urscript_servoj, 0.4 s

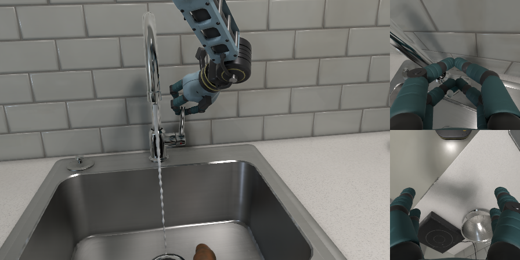R joints 117 10 -94 77 115 -97 -22, 458 14 367, 0 0 -100, 0 100 0, 112, tips 19 -66 131, 19 66 131, -19 66 131, -19 -66 131. L joints -52 113 8 81 -136 55 11, 452 721 147, 19 81 -55, 87 -40 -28, 0, tips 19 5 131, 19 -7 131, -19 -6 130, -19 8 131. Torso joints 840. Camera -117 206 354, 72 60 -34, 63 -78 -3
servoj([2.0373, 0.1774, -1.6340, 1.3424, 2.0139, -1.6929, -0.3923]) # right
rq_move(0) # right
set_thumb([0.019, -0.066, 0.131]) # right
set_index([0.019, 0.066, 0.131]) # right
set_middle([-0.019, 0.066, 0.131]) # right
set_ring([-0.019, -0.066, 0.131]) # right
servoj([-0.9146, 1.9777, 0.1328, 1.4175, -2.3819, 0.9519, 0.1930]) # left
rq_move(255) # left
set_thumb([0.019, 0.005, 0.131]) # left
set_index([0.019, -0.007, 0.131]) # left
set_middle([-0.019, -0.006, 0.130]) # left
set_ring([-0.019, 0.008, 0.131]) # left
set_torso([0.840])

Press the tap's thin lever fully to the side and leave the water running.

servoj([2.0372, 0.1798, -1.6340, 1.3449, 2.0134, -1.6923, -0.3920]) # right
servoj([-0.8471, 1.9233, 0.0906, 1.5433, -2.4618, 1.0332, 0.2490]) # left
set_thumb([0.019, 0.003, 0.130]) # left
set_index([0.019, -0.002, 0.129]) # left
set_middle([-0.019, -0.001, 0.128]) # left
set_ring([-0.019, 0.002, 0.129]) # left
